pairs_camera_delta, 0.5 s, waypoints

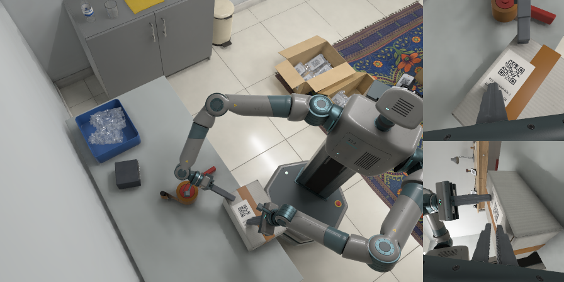R 94 262 1530, 87 49 8, -19 18 96, 12. L 173 365 1495, -44 30 84, 27 -85 44, 0. Base. Camera 1624, 4 -45 -89

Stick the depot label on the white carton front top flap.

R: position x=-16 y=-58 z=+47 rotation rx=-0.6 ry=-8.8 rz=+16.0 | L: position x=+0 y=+0 z=+2 rotation rx=+0.0 ry=+0.1 rz=-0.1 grip=+1 | base forward=+0 left=+0 turn_left=+0.0
